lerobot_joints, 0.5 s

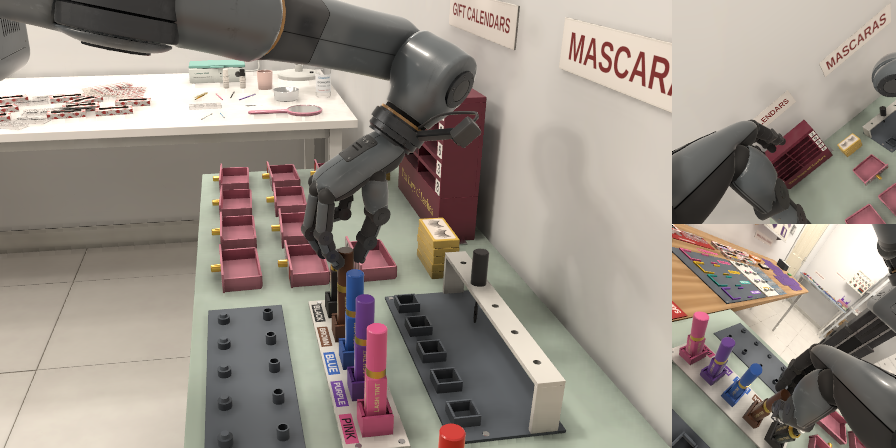R joints 72 46 -79 76 108 -107 -146, 541 -224 112, 0 0 -100, -98 -17 0, 10, tips 17 35 123, 25 61 124, 6 60 124, -13 40 64. L joints 67 62 -41 127 63 -98 70, 544 113 390, 0 0 -100, -100 0 0, 96, tips 17 13 122, 29 -106 123, 6 -107 125, -18 -107 121. Torso joints 714. Base. Camera 442 -925 448, 11 91 -39, 99 -12 0
{"right_j1.pos": 72.5, "right_j2.pos": 46.3, "right_j3.pos": -79.1, "right_j4.pos": 75.7, "right_j5.pos": 107.6, "right_j6.pos": -107.5, "right_j7.pos": -145.6, "right_grip.pos": 10, "right_thumb_x.pos": 17.1, "right_thumb_y.pos": 34.6, "right_thumb_z.pos": 122.9, "right_index_x.pos": 24.8, "right_index_y.pos": 61.4, "right_index_z.pos": 123.9, "right_middle_x.pos": 5.6, "right_middle_y.pos": 60.2, "right_middle_z.pos": 124.5, "right_ring_x.pos": -13.2, "right_ring_y.pos": 40.3, "right_ring_z.pos": 63.7, "left_j1.pos": 66.8, "left_j2.pos": 61.6, "left_j3.pos": -41.3, "left_j4.pos": 126.6, "left_j5.pos": 63.0, "left_j6.pos": -98.0, "left_j7.pos": 70.0, "left_grip.pos": 100, "left_thumb_x.pos": 16.9, "left_thumb_y.pos": 12.7, "left_thumb_z.pos": 122.0, "left_index_x.pos": 29.1, "left_index_y.pos": -106.0, "left_index_z.pos": 123.5, "left_middle_x.pos": 5.6, "left_middle_y.pos": -106.9, "left_middle_z.pos": 124.6, "left_ring_x.pos": -18.0, "left_ring_y.pos": -107.0, "left_ring_z.pos": 121.0, "t1.pos": 714.4, "forward.pos": 0.0, "left.pos": 0.0, "turn_left.pos": 0.0}

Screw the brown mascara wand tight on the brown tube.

{"right_j1.pos": 68.6, "right_j2.pos": 52.8, "right_j3.pos": -73.9, "right_j4.pos": 75.2, "right_j5.pos": 118.9, "right_j6.pos": -95.9, "right_j7.pos": -118.3, "right_grip.pos": 0, "right_thumb_x.pos": 18.9, "right_thumb_y.pos": 53.2, "right_thumb_z.pos": 116.4, "right_index_x.pos": 23.8, "right_index_y.pos": 52.4, "right_index_z.pos": 121.2, "right_middle_x.pos": 5.6, "right_middle_y.pos": 50.2, "right_middle_z.pos": 119.6, "right_ring_x.pos": -13.2, "right_ring_y.pos": 40.3, "right_ring_z.pos": 58.9, "left_j1.pos": 66.8, "left_j2.pos": 61.6, "left_j3.pos": -41.4, "left_j4.pos": 126.6, "left_j5.pos": 62.9, "left_j6.pos": -98.0, "left_j7.pos": 70.0, "left_grip.pos": 100, "left_thumb_x.pos": 16.9, "left_thumb_y.pos": 12.7, "left_thumb_z.pos": 122.0, "left_index_x.pos": 29.1, "left_index_y.pos": -106.0, "left_index_z.pos": 123.5, "left_middle_x.pos": 5.6, "left_middle_y.pos": -106.9, "left_middle_z.pos": 124.6, "left_ring_x.pos": -18.0, "left_ring_y.pos": -107.0, "left_ring_z.pos": 121.0, "t1.pos": 715.0, "forward.pos": -0.2, "left.pos": 0.0, "turn_left.pos": 0.0}
